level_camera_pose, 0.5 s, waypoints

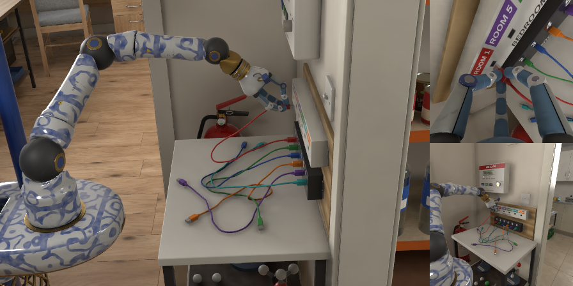R 157 685 1477, 74 68 -1, -68 74 -1, 7, tips 0 -7 145, 12 6 147, -13 7 147. Base. Camera 1763, -3 48 88, 100 6 0
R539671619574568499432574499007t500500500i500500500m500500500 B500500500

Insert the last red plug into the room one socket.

R543671619574568499432574498000t500502499i484497492m516497493
